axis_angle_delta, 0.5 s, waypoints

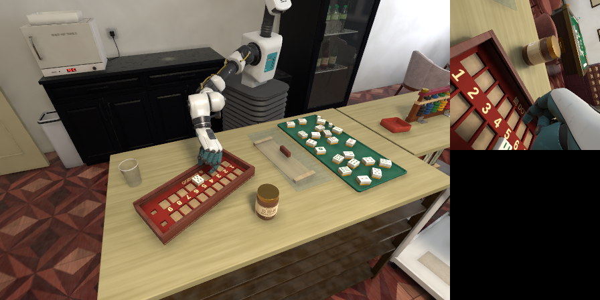R 475 -750 80, -1 -42 -91, 99 15 -8, 28, tips 15 17 124, 15 76 125, 6 44 71, -10 40 63, -22 40 55. Base. Camera 1004 -1081 611, -63 50 -60, 64 77 -3

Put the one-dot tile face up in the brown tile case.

position: 6.9 18.2 0.3; rotation: 0.52 0.10 0.85 20.3; thumb: 0.0 0.0 0.0; index: 0.0 0.0 0.0; middle: 0.0 -0.1 0.3; ring: 0.0 0.0 0.3; little: 0.1 0.0 0.4
base: 0.0 0.0 0.0
